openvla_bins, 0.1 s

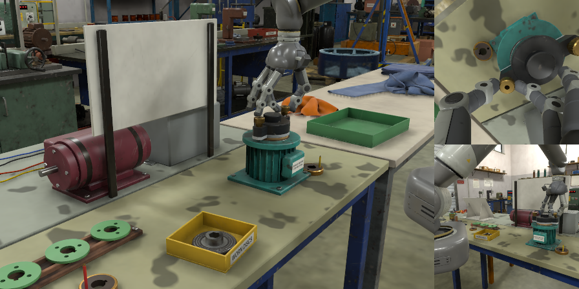R 192 -112 1285, -1 95 31, -95 9 -31, 22, tips 0 -23 176, 30 95 177, 0 23 178, -30 94 176. Camera 495, 1 -95 -31

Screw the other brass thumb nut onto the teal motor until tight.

127 128 128 128 143 133 13 128 128 128 128 128 128 128 128 128 128 128 128
